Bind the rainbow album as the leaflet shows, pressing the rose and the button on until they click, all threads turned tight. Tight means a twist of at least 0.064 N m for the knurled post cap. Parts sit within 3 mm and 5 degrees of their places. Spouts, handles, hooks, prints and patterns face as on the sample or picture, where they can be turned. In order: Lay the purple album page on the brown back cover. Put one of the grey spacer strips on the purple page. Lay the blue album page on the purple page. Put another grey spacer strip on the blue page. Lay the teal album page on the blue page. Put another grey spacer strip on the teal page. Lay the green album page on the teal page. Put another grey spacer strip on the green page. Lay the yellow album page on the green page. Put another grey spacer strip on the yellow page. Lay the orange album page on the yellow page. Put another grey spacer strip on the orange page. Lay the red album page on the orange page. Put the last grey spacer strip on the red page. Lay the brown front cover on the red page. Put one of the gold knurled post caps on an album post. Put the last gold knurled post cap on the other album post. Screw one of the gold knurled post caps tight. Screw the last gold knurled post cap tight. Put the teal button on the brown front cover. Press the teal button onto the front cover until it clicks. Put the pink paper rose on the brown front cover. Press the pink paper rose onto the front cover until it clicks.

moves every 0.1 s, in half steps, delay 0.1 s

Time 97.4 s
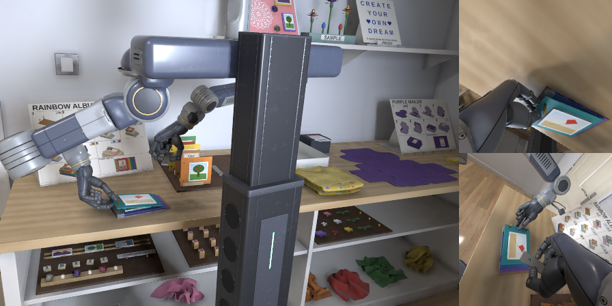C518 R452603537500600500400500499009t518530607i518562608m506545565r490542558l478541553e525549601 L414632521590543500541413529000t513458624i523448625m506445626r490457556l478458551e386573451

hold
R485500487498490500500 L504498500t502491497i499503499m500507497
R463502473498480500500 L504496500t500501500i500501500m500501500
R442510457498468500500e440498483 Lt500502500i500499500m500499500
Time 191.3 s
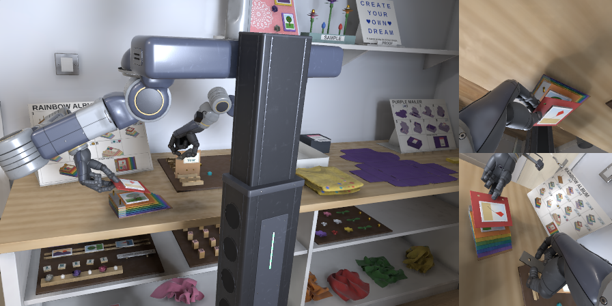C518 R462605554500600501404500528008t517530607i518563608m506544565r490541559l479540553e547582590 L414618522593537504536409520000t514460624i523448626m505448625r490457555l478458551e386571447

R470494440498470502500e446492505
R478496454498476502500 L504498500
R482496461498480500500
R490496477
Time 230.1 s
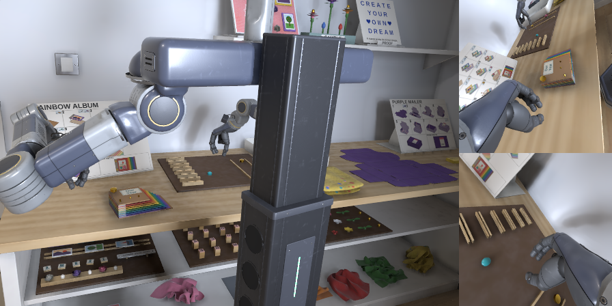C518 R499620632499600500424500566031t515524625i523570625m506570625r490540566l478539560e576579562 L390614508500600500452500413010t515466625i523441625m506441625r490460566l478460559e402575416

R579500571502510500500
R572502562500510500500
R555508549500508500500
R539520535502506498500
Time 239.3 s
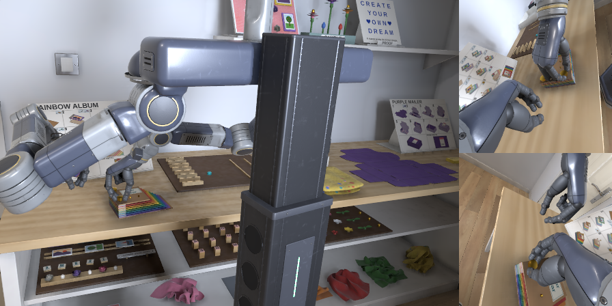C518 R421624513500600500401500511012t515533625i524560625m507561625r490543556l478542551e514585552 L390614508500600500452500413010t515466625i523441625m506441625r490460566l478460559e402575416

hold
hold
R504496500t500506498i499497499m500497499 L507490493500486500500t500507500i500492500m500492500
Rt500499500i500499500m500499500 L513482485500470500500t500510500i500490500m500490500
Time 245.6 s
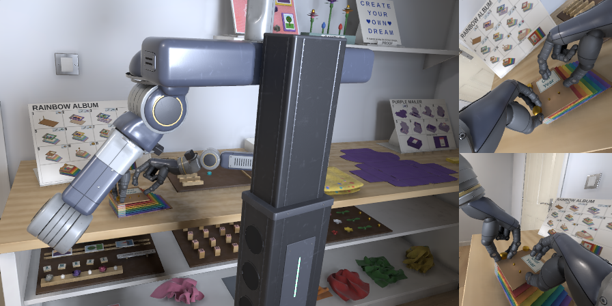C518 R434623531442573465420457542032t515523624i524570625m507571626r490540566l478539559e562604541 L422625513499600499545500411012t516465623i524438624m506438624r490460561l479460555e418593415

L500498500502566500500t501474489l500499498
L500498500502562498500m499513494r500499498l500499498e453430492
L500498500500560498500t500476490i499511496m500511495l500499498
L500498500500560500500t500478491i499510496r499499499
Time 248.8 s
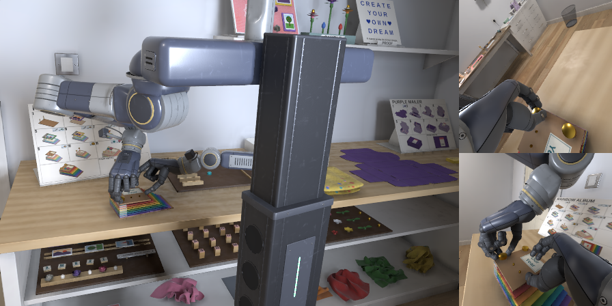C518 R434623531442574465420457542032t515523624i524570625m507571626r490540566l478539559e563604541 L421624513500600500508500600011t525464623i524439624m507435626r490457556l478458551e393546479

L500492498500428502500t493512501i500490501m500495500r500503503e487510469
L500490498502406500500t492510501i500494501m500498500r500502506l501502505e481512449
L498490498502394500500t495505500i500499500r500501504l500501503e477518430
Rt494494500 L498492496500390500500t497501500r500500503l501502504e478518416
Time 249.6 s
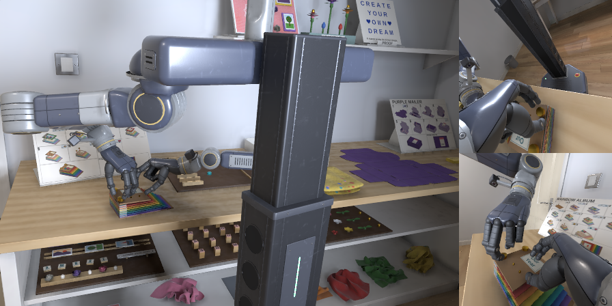C518 R434623531442574465420457542032t515523624i524570625m507571626r490540566l478539559e563604541 L421622513499600500402499518030t515476624i524431625m506430625r490459564l479461558e387552446

L500500498500396500500r500500502l500500501
L500500498502402500500e516492408
L502500498502410500500
L502500498500416500500e513466443
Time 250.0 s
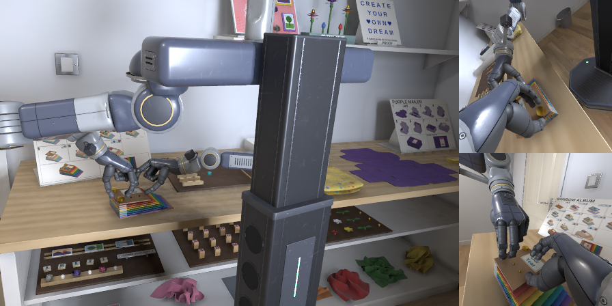C518 R434623531442574465420457541032t515523624i524570625m507571626r490540566l478539559e563604541 L421622513499600500413499451030t515476624i524431625m506430625r490459566l479461559e389551429

L500500500500424500500
L500500500502436500500
Rt495495501 L502500500502442500500
Re498502498 L502498500500444498500e507500485
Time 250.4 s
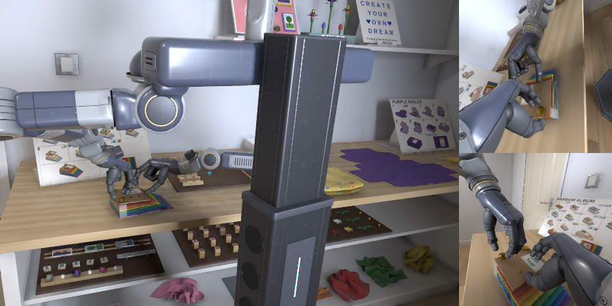C518 R434623531442574465420457542032t515523624i524570625m507571626r490540566l478539559e562604541 L421622513499600500459500409030t515475624i524431625m506430625r490459566l479461559e391540421

Rt495496501 L504498500500446498500e515554470
L500500500500444500500
L498500500500442502500
L498500500500438502500
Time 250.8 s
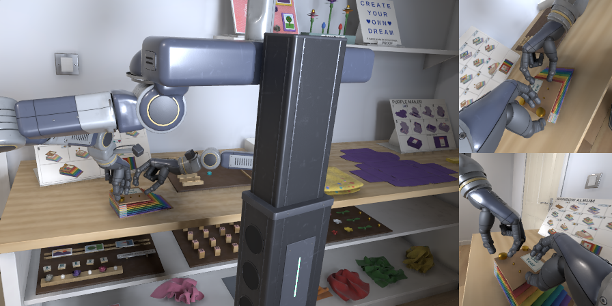C518 R434623531442574465420457541031t515524624i524570625m507571626r490540566l478539559e563604541 L422622512500600500500500400030t515475624i524431625m506430625r490459566l479461559e395556414

L498502500500430502500
L498506502500424502500
L498510502500418500500e533604555
L500512500500414500500e535598575
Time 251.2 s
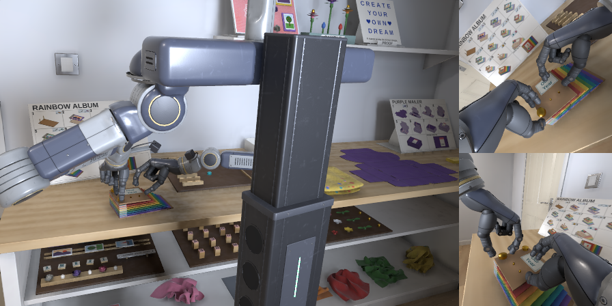C518 R434623531442574465420457541031t515524624i524570625m507571626r490540566l478539559e563604541 L422622513500600500552500415030t515475624i524431625m506430625r490459566l479461559e403580420

Rt494495500 L500512500498414502500e540594587
L500510500498428500500
L502508498498448500500
L500504498498472502500
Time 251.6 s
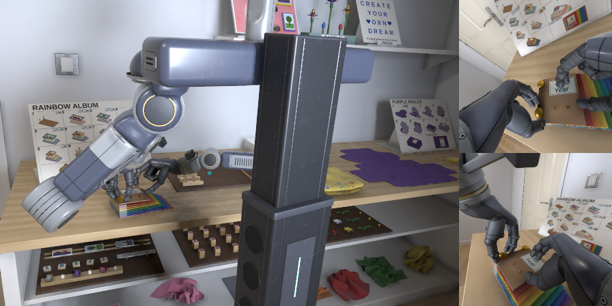C518 R434623531442574465420457542031t515524624i524570625m507571626r490540566l478539559e562604541 L421624513500600501591500458030t515475624i524431625m506430625r490459566l479461559e412596435

L500502498
Li500499500
hold
hold
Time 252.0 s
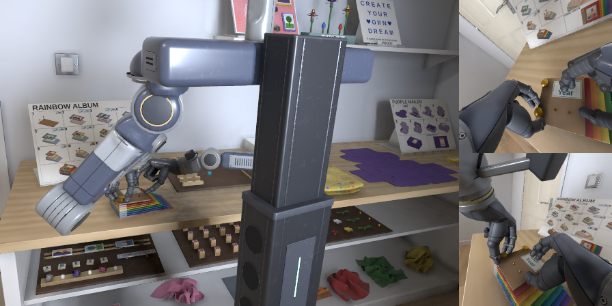C518 R434623531442574465420457542031t515524624i524570625m507571626r490540566l478539559e562604541 L422625513499600500594501465030t515475624i524431625m506430625r490459566l479461559e413597437

Rt495494500
Li500500501
L500502498
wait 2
Rt494495501 L500500500t500499500i500502500m500501500
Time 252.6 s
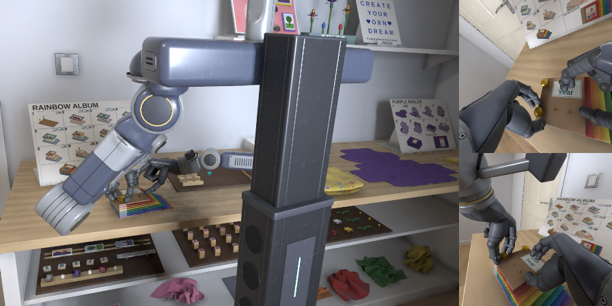C518 R434623531442574465420457542031t515524624i524570625m507571626r490540566l478539559e562604541 L421625513499600500594501465030t515475624i524431626m506430625r490459566l479461559e413597436

L502500500500502500500t500495500i500507500m500505500
L504500500500504498500
L502500500500506498500t500495500i500506499m500505500
L500500500500510500500t500496500m500505500
L500500498500516500500t500496500
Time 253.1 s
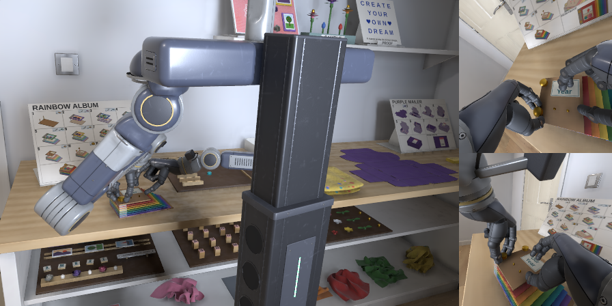C518 R434623531442574465420457542031t515524624i524570625m507571626r490540566l478539559e562604541 L422625513500600500593500462019t515471624i524438626m506435625r490459566l479461559e413597436

L500500498500526500500t500494498i500504499m500502499
L498500500500546500500t501486495i499508498m500505497r500500497l500500498e468452453
L498500498500564500500t501480492i498511496m500508495l501500497
L498500498500574500500t502477491i498511496m500509496
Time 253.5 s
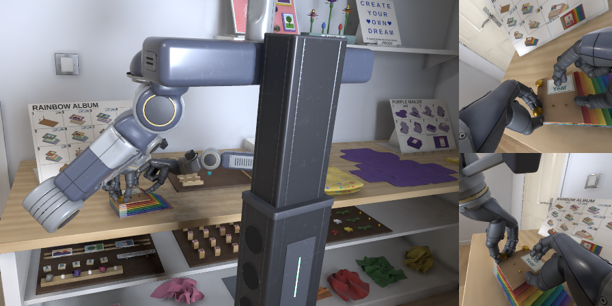C518 R434623531442574465420457542031t515524624i524570625m507571626r490540566l478539559e562604541 L422625513500600500578500437013t516468624i524441625m506439624r490459564l479461558e406587425

L500500498500576500500t502475490i498513495m500510495r500500497l501499497
L500498498502574500500t502474489m499511495e461398451
L500498498502568498500t502473489i497515495m499513495r500500497l500500498
Rt494494501 L498500498500560498500t502474489i497514495m499512495r500500497l500500498
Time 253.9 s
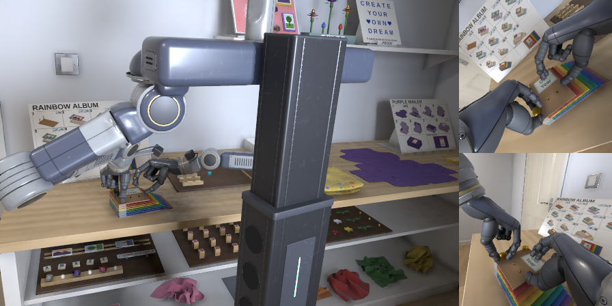C518 R434623531442574465420457542031t515524624i524570625m507571626r490540566l478539559e562604541 L422625513499600500532500405011t516466623i524441625m506439624r491459561l479460555e398566415

L498498498500554500500t501477490i497513495m500511495l500500498
L498498498500546500500t500481493i498511496m500508497r499499497l500499498
Rt494493500 L498500500500540500500t500485495i498509497m500507498l500499498
Re498502496 L500500500500536500500t500488496i498508497m500505498e478408544
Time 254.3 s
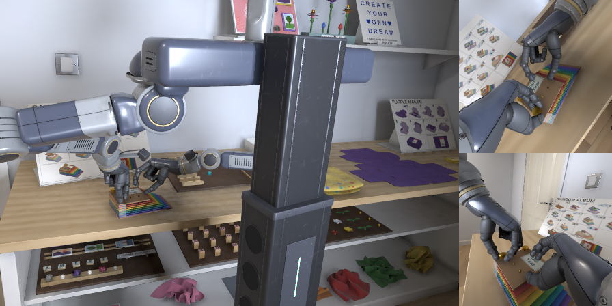C518 R434623531442574465420457542030t515525624i524570625m507571626r490540566l478539559e562604541 L422625513500600500494500400011t516466623i524441625m506439625r490459558l479460552e391546419

L500500500500534500500t499490497i498506498m500504498r500499499l500499499
L498500500500532500500t500493498i499505499m500503499e489422553
L496500500500532500500t500491497i499506498m500504498r500498499e496472524
Rt494493501 L498500500500538500500t500488496i499507497m500505498
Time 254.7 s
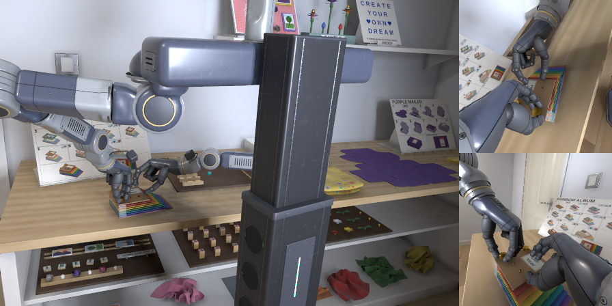C518 R434623531442574465420457541031t515525624i524570625m507571626r490540566l478539559e562604541 L422625513500600500468500405013t516467624i524441626m506439625r490458556l478459551e389531428

Rt494492501 L498500500500546500500
L498500500500554500500t500485495i498509497m500506498
L500498500500560500500t501481493i498511496m500508496
Rt495492501 L500498500500566500500t501479492i497512496m500509496e495544529
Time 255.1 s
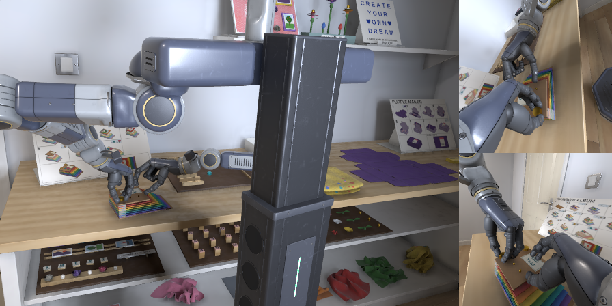C518 R434623531442574465420457541031t515525624i524570625m507571626r490540566l478539559e562604541 L422625513499600500436500423012t516467624i524441625m506439625r490457556l478459551e389544426

L500500502500574500500m500510496
L500498502500582500500e488524569
L500498502498588500500t501480493m499508497
Rt495491501 L502500502498596500500t500482494i499511496e492510593
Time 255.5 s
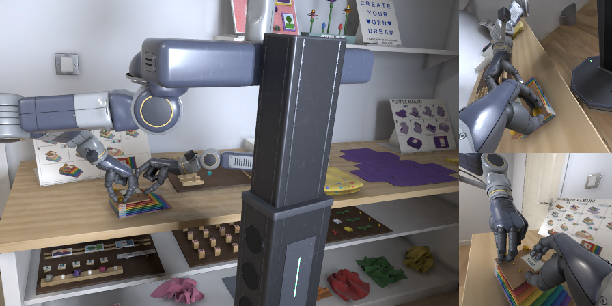C518 R434623531442574465420457541031t515525624i524570625m507571626r490540566l478539559e562604541 L421625513500600500404500470012t516467624i523441625m507439624r490457556l478459551e387550439

L502500500500602500500t500484495i499510497m499506498e497498603
L502500502500608500500t500486495i499508497m500505498
L504498502498612502500t500488497i498507498m500504499e512486609
L504500502498614502500t499490497i498506498m500503499e520474611
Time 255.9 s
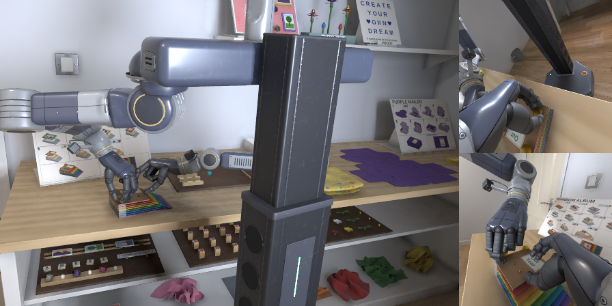C518 R434623531442574465420457541031t515524624i524570625m507571626r490540566l478539559e562604541 L421625513500600501412500547012t516468624i524442625m506440625r490457556l478459551e387548461

L504500502498614502500t499490497i499505498e525476596
L504498500498610500500t499492497m500502499e528480582
L504500500498604500500t499492498
L504500500500586502500t499490497e520482546
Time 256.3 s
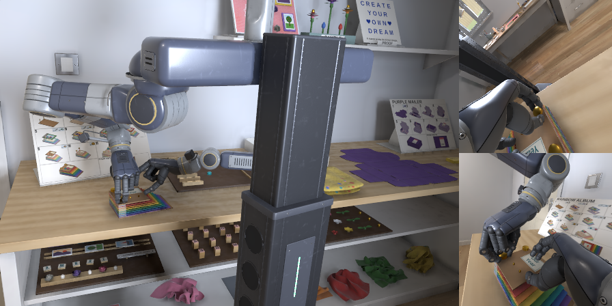C518 R434623531442574465420457541031t516524624i524570625m507571626r490540566l478539559e562604541 L421625513500600500476500597013t516468624i524441625m506439625r490457556l478459551e393543478

Rt494491501 L504498500500564502500t500485495i498509497m500506498
L504498500498538500500t500483495
Li498510497
Lt499485495
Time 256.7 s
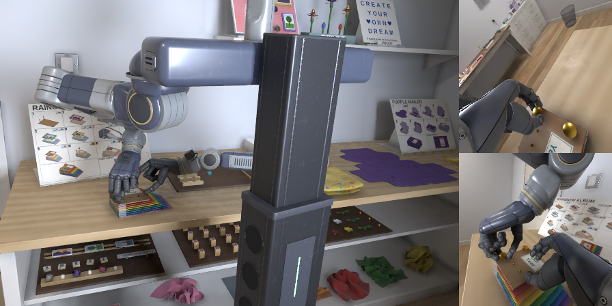C518 R434623531442574465420457541031t516524624i524570625m507571626r490540566l478539559e563604541 L421625513500600500516500599012t516467624i524441625m506439625r490457556l478459551e395541483

Rt494490500 Lt499488496i498509497m500505498
Lt499493498i498507498m500503499l500499500
Lt498496498i498505498m500502499e497514494
Lt498497499i498504499m500501500r500500501l500500501e495530488
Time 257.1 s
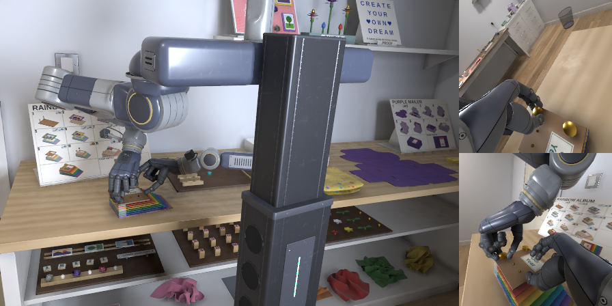C518 R434623531442574465420457542031t516524624i524570625m507571626r490540566l478539559e562604541 L421625513500600500516500599012t516467624i525441626m506439625r490457556l478458551e395541483

L504500498i499504499r500501501e495536486
Lt500498500i500502500m500501500
L504500500500498502500t500499500i501500500m500500499r500500499l500500499
L504502500500492502500t500501500i500498500m500498500e500500500
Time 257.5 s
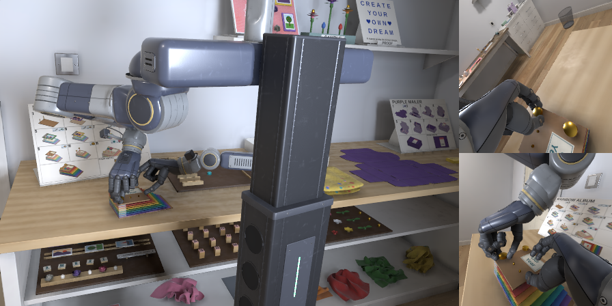C518 R434623531442574465420457541031t516524624i524570625m507571626r490540566l478539559e562604541 L421625513500600500516500599014t516469624i524441626m506438626r490458557l478458552e394546480

L504500498500484500500t500503500i500497500m500497500e500498500
L502498498500468500500t500504500i500496500m500496500
L500494498500448500500t500507500i500491499m500494500r500501502l500500501
Rt494490501 L500490498502424500500t499507500i499493499r500502506l501502505
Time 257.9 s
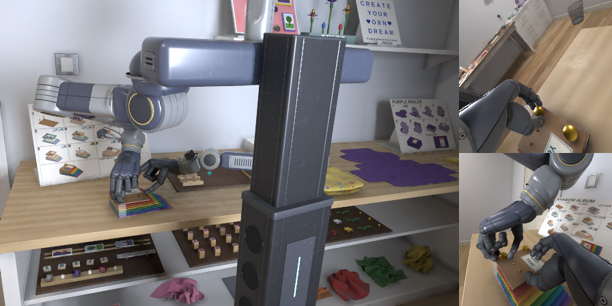C518 R434623531442573465420457542031t516524624i524570625m507571626r490540566l478539559e562604541 L422625513500600500497500600021t516472624i525437626m506435625r490457556l478458551e393547478

L498488498502402502500r500500505l501501504e481518446
L500488498500390500500t499500500r500501503l501503504e480514432
L500490498500386500500r500500502l501502503e480516415
Rt494491501 L500496498500388500500r500500502e485528399
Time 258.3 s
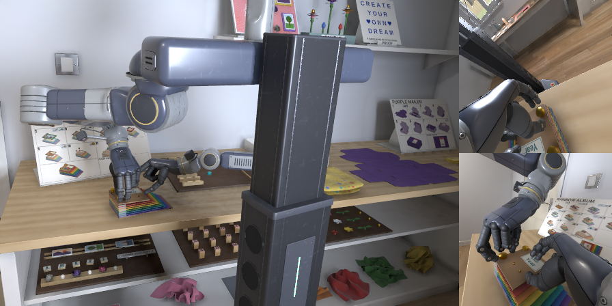C518 R434623531442573465420457542031t515524624i524570625m507571626r490540566l478539559e562604541 L422622513499600500429500570031t515477624i524431625m506431625r490459561l478461556e388550462

L500498498502390500500t500499500r500500503
L500498498502394500500l500500501e502524389
L502500498500400498500r500500502l500500501e509512397
L502500498500406498500r500500502
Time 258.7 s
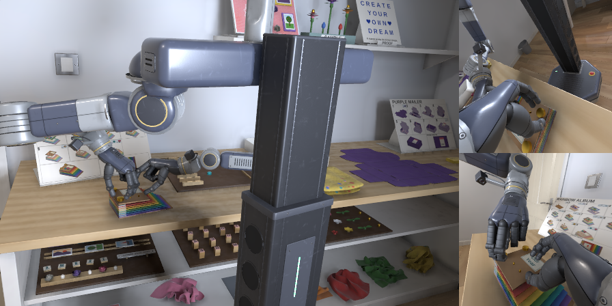C518 R434623531442574465420457542031t515524624i524570625m507571626r490540566l478539559e562604541 L421622513499600500400499494030t515476624i524431625m506431625r490459564l479462558e388555438

L502500500500414500500l500499501e515498418
L502498500500422500500r500501501
L502498500500428500500l500499501e513480443
L500500500500434500500
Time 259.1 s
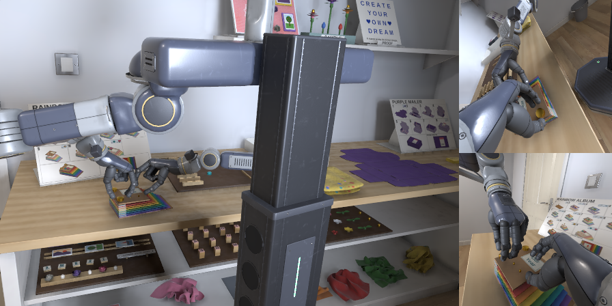C518 R434623531442574465420457542031t515524624i524570625m507571626r490540566l478539559e562604541 L422622513500600500420500441030t515476624i524431625m506431625r490459566l478461559e390555426

L500500498500442500500
L502500500502450500500
Rt495490501 L502500500502456500500
L502500500500460500500
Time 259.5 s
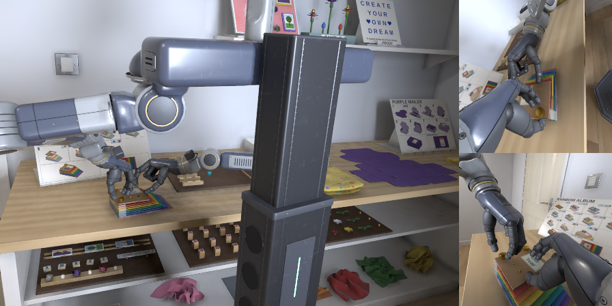C518 R434623531442574465420457541031t515524624i524570625m507571626r490540566l478539559e562604541 L421622513500600500454500411030t515476624i524431625m506431625r490460566l478461560e392550418

L502498500500464500500e502494498
L502498500500466500500
L502500498500466500500
L502500498500460500500
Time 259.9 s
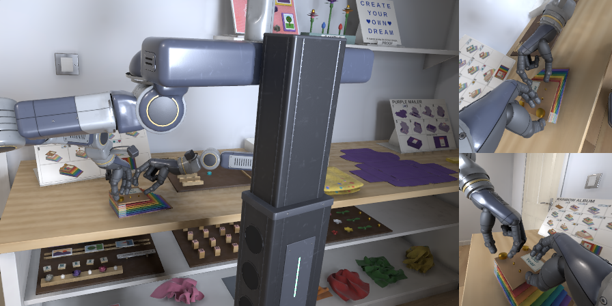C518 R434623531442574465420457542031t516524624i524570625m507571626r490540566l478539559e562604541 L422622513500600500484500401030t515476624i524431625m506431625r490460566l478461560e394552415

L500500500500454500500
L500500500500446500500
L500502500498440500500
L500504500498432502500
